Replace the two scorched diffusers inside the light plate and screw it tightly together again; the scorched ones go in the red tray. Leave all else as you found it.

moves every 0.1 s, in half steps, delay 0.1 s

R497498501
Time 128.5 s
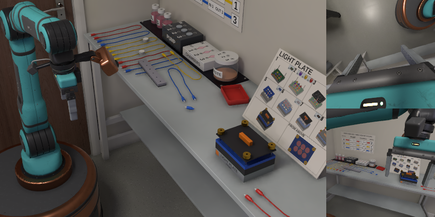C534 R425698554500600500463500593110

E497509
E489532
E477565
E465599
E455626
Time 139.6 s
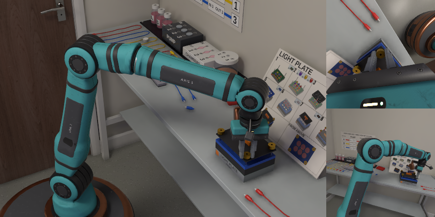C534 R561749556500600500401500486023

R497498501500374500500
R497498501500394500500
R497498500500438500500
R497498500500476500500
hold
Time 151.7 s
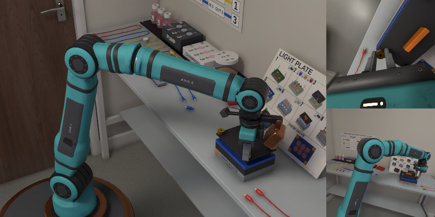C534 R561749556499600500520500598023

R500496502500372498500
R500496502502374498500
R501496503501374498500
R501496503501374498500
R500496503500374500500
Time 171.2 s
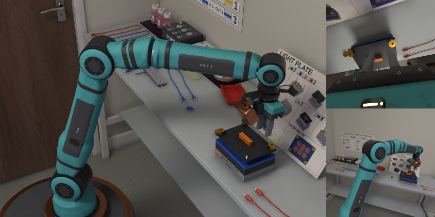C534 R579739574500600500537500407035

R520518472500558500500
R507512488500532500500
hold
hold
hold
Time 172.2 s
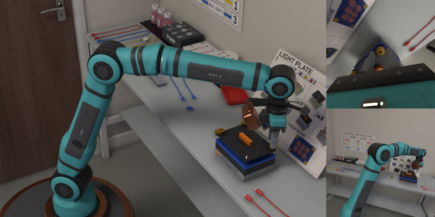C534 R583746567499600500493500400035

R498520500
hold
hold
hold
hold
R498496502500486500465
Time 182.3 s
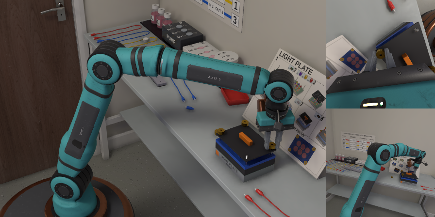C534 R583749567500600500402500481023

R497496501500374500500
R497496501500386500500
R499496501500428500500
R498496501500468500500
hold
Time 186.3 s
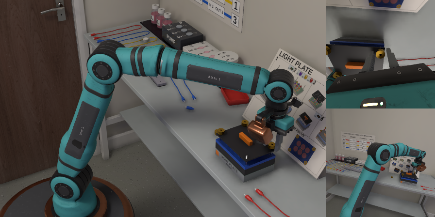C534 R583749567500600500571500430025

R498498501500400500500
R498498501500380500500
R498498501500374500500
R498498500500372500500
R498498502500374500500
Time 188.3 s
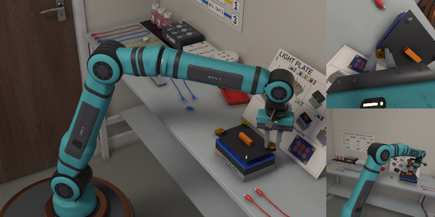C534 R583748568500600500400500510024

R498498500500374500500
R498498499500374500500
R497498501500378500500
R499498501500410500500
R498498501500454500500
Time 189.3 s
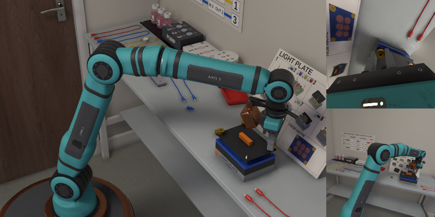C534 R583748568500600500457500410024

R498498501500570500500
R497496502499600498500
R497496500499620498500
R497496500500626500500
R497498501501628498500
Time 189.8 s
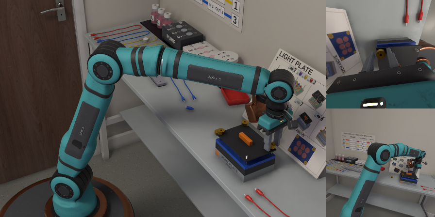C534 R583749568500600499415500448034

R497498501501626498500
R496496501500626498500
R498496500500626500500
R498496501500626500500
R498498501500626500500
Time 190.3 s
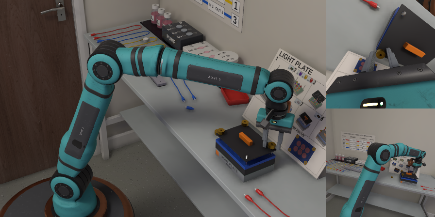C534 R583749567500600500411500546034

R497496503500626500500
R496496502500626500500
R497496501498626499500
R498496501498626499500
R498498502500626500500
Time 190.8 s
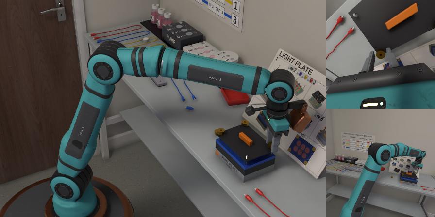C534 R583749567499600500493500600034

R498498502500626500500
R498498501500626500500
R497496502497626499500
R496496501499626499500
R497496500500626500500
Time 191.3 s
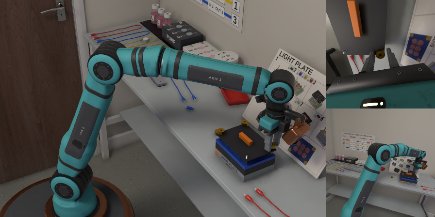C534 R584749567500600500581500559034

R498496499500626500500
R500498500500626500500
R498496502500626500500
R496496503500624500500
R496496502500590500500
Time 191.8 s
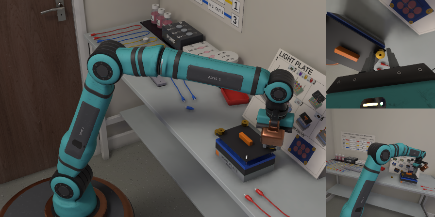C534 R583749567500600500592500462034

R498498501500546500500
hold
hold
hold
R496496501499484501466
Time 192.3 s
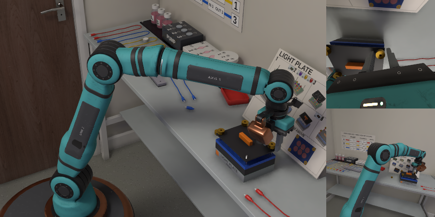C534 R584749567500600500570500428034

R496496501499466501500
R497496500500430500500
R498496501500400500500
R498496501500380500500
R498496501500374500500
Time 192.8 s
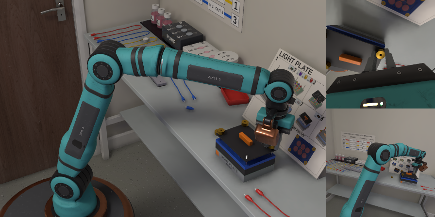C534 R583749567500600500592500460023

R498496500500374500500
R498496500500374500500
R498496502500374500500
R497496501500374500500
R497496501500374500500
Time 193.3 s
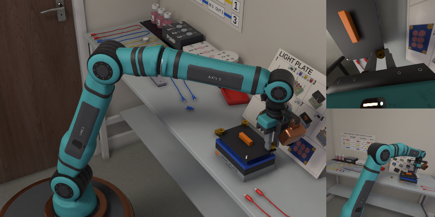C534 R583749567500600500582500557023

R499496501500374500500
R498496501500374500500
R498496501500374500500
R498496500500374500500
R498496500500374500500
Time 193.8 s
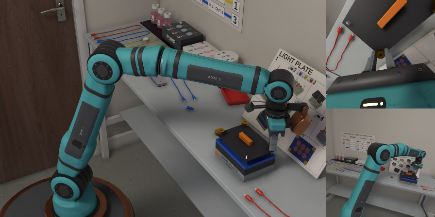C534 R583749567500600500495500600023

R498496501500374500500
R497496501500374500500
R497496500500374500500
R498496501500374500500
R498496501500374500500
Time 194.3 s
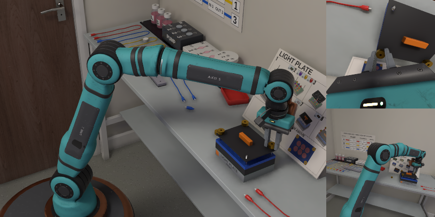C534 R583749568500600500412500548023

R498496501500372500500
R498496500500372500500
R498496500500374500500
R497496501500374500500
R497496501500378500500
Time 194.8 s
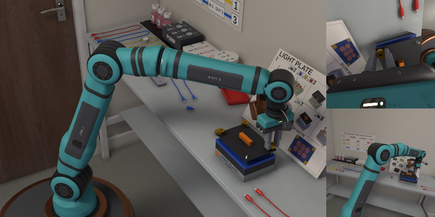C534 R583748568500600500413500450023

R499496501500410500500
R498496501500454500500
hold
hold
hold
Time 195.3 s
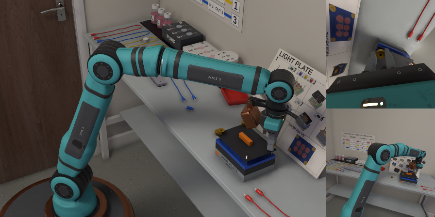C534 R583748568500600500457500410023

R498496501500514500510
R498496501500534500500
R498496501500570500500
R497498502499600498500
R496498501499620498500
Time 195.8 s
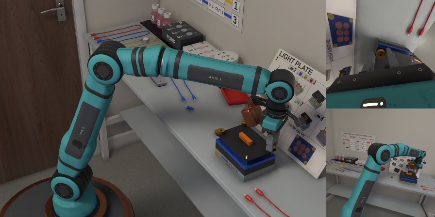C534 R584748567499600501440500420033

R496496502500624500500
R497496501500626500500
R500496500500626500500
R498498502500626500500
R498496500500626500500
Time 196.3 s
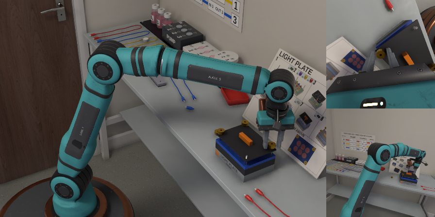C534 R583748567500600500400500506033

R496498501499626498500
R498496501499626498500
R497496502499626498500
R497496500500626500500
R497498501500626500500
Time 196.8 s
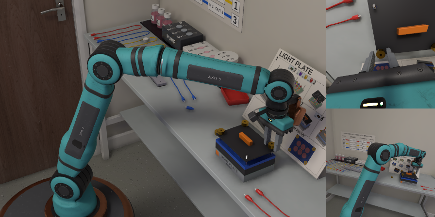C534 R584748567500600500453500588033

R498498501500626500500
R498496502500626500500
R496496500500626500500
R496496501497626499500
R497498502497624499500
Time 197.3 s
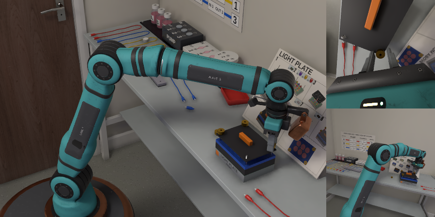C534 R583748567500600501551500586033

R499496501500624500500
R497496500500626500500
R498496499500626500500
R498498501500626500500
R498498502500626500500
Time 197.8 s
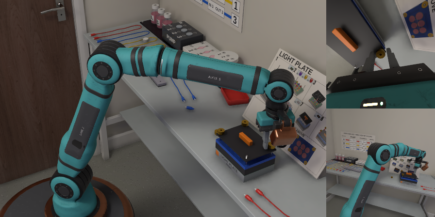C534 R583748567500600500600500503033

R498498502500624500500
R498496501500590500500
hold
R497496500500512500500
hold
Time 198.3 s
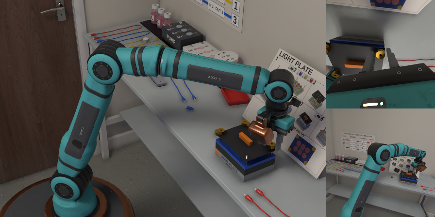C534 R583748567500600500571500430033

hold
R497496503500486500466
R499498501500466500500
R497498500500432500500
R497498500500400500500
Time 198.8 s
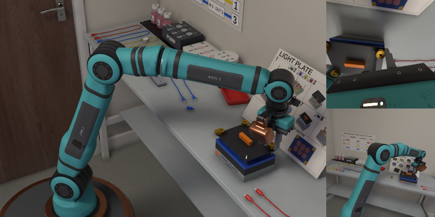C534 R583748568500600500577500436024

R498498501500380500500
R498498501500374500500
R498498500500374500500
R498498500500374500500
R498498500498374500500
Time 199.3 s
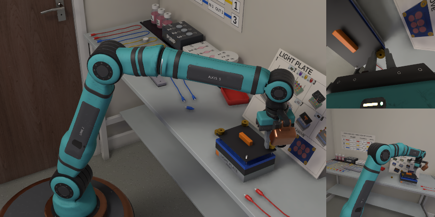C534 R583748568500600500598500520023

R497498501498374499500
R497498500500374500500
R499498501500374500500
R498498501500376500500
R498498501500376500500
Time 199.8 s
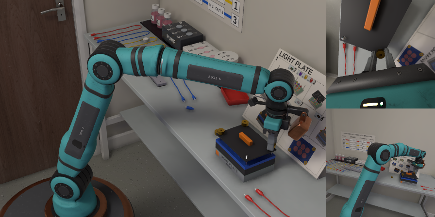C534 R583748568500600500534500594023

R498498500500374500500
R498498500500374498500
R498496501500374500500
R497496501500374500500
R499496502500374500500
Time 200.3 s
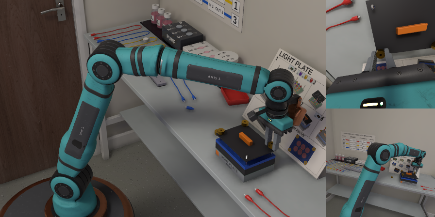C534 R583748567500600500439500579023

R498496501500374500500
R498496501500374500500
R498496501500374500500
R498496500500374500500
R498496502500376500500
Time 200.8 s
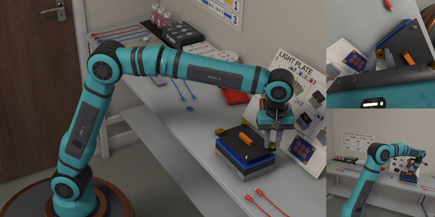C534 R583748567500600500401500489023

R497496501500376500500
R497496501500378500500
R497494500500410500500
R497490502500454500500
R497490502
